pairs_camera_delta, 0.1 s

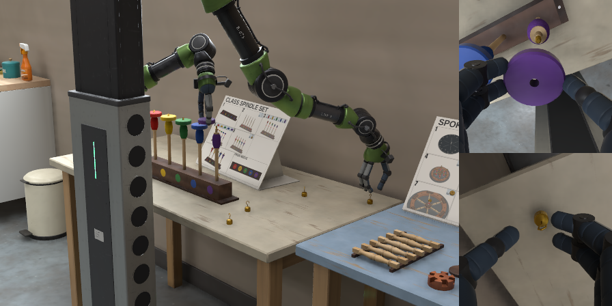R 478 111 2167, -2 97 26, -89 10 -44, 30, tips 0 -24 145, 12 23 146, -12 23 147. L -75 -115 2170, 0 96 28, 20 27 -94, 49, tips 0 33 145, 12 -32 146, -12 -33 146. Base. Camera 740, 0 -96 -26

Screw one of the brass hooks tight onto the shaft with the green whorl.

R: position x=-6 y=+27 z=+12 grip=-1 thumb thumb_x=+0 thumb_y=+2 thumb_z=+0 index index_x=+0 index_y=-1 index_z=+0 middle middle_x=+0 middle_y=-3 middle_z=+0 | L: position x=+26 y=+2 z=+6 rotation rx=+0.0 ry=-0.5 rz=+0.0 grip=-15 thumb thumb_x=+0 thumb_y=-15 thumb_z=-3 index index_x=+0 index_y=+11 index_z=-2 middle middle_x=+0 middle_y=+14 middle_z=-3 | base forward=+0 left=+0 turn_left=+0.0
